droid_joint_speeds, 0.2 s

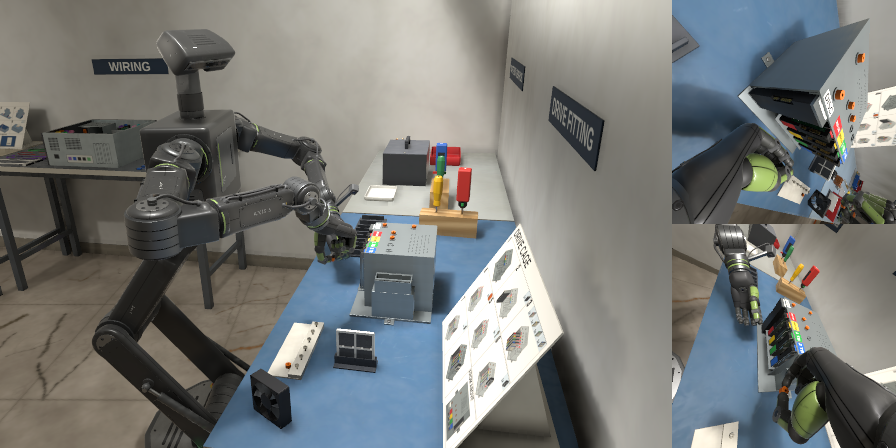R joints 67 81 -71 125 90 -52 -7, 392 -253 160, 0 1 -100, 66 75 1, 1, tips 18 35 106, 19 57 107, 6 45 64, -10 42 57, -22 41 52. L joints 63 40 -98 113 -147 17 -6, 408 -63 111, -1 -100 4, -53 4 84, 0, tips 15 -44 124, 21 -54 125, 4 -51 125, -13 -51 121, -28 -53 109. Torso joints 422. Base. Camera 457 -1319 676, -5 93 -37, 100 4 -3

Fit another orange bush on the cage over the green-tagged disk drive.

[0.20, -0.77, 0.07, -0.12, -0.93, -0.44, 1.49, 1.00, 0.000, 0.000, 0.000, 0.000, 0.000, 0.000, 0.000, 0.000, 0.000, 0.000, 0.000, 0.000, 0.000, 0.000, 0.000, 0.00, 0.00, 0.01, 0.01, 0.00, 0.01, 0.00, 1.00, 0.000, 0.000, 0.000, 0.000, 0.000, 0.000, 0.000, 0.000, 0.000, 0.000, 0.000, 0.000, 0.000, 0.000, 0.000, -0.001, 0.000, 0.000, 0.00]
